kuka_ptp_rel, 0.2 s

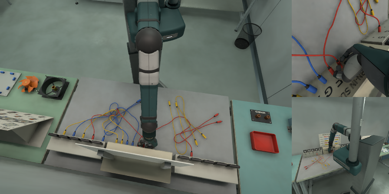R joints 10 73 76 10 -94, 666 -139 45, 22 -65 -73, 30 76 -58, 8, tips 18 30 106, 18 64 108, 7 44 74. Torso joints 867. Base. Camera 790 -132 943, -44 6 -90, 17 98 -1

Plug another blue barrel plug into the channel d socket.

PTP_REL {A1 -0.37, A2 -1.01, A3 1.53, A4 -0.53, A5 -0.12}
GRIP(8.1)
